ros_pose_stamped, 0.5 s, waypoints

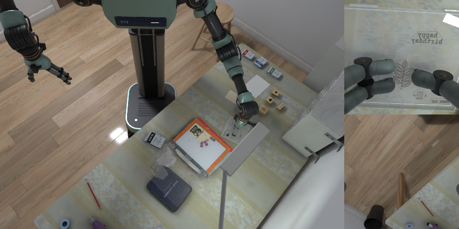R 411 -361 406, 0 0 -100, 0 100 0, 126, tips 0 -75 146, 12 74 147, -12 74 147. L 451 509 10, 0 0 -100, 87 -48 0, 16, tips 0 19 130, 12 -14 130, -12 -14 131. Camera 1002 114 1242, -46 3 -89, 0 100 3
right_pose: {position: {x: 0.4105, y: -0.3611, z: 0.4055}, orientation: {x: 0.000, y: -1.000, z: 0.000, w: 0.001}}
right_gripper: {position: 0.1261}
right_thumb: {thumb_x: 0.0000, thumb_y: -0.0749, thumb_z: 0.1456}
right_index: {index_x: 0.0115, index_y: 0.0736, index_z: 0.1467}
right_middle: {middle_x: -0.0115, middle_y: 0.0736, middle_z: 0.1467}
left_pose: {position: {x: 0.4514, y: 0.5086, z: 0.0103}, orientation: {x: -0.862, y: -0.508, z: 0.000, w: 0.002}}
left_gripper: {position: 0.0161}
left_thumb: {thumb_x: 0.0000, thumb_y: 0.0189, thumb_z: 0.1299}
left_index: {index_x: 0.0115, index_y: -0.0145, index_z: 0.1302}
left_middle: {middle_x: -0.0115, middle_y: -0.0141, middle_z: 0.1306}

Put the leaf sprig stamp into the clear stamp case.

right_pose: {position: {x: 0.4109, y: -0.3613, z: 0.4053}, orientation: {x: 0.000, y: -1.000, z: 0.000, w: 0.001}}
left_pose: {position: {x: 0.4515, y: 0.5087, z: 0.0012}, orientation: {x: -0.861, y: -0.509, z: 0.000, w: 0.003}}
left_gripper: {position: 0.0015}
left_thumb: {thumb_x: 0.0000, thumb_y: 0.0152, thumb_z: 0.1282}
left_index: {index_x: 0.0115, index_y: -0.0121, index_z: 0.1294}
left_middle: {middle_x: -0.0115, middle_y: -0.0118, middle_z: 0.1296}
